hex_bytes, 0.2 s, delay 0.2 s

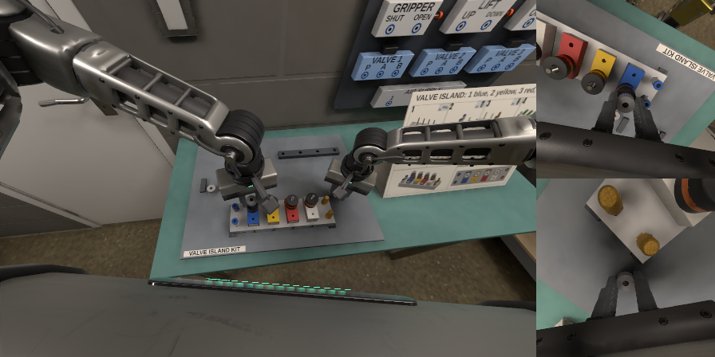R 211 482 253, 0 100 0, -91 0 43, 24. L -41 397 193, 0 100 0, -95 0 -30, 25. Base. Head 4 57. Camera 1330, 0 84 54, 100 0 0

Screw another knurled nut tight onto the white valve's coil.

800800800800800800FCD8008008008007FDDADFF6800800800800800
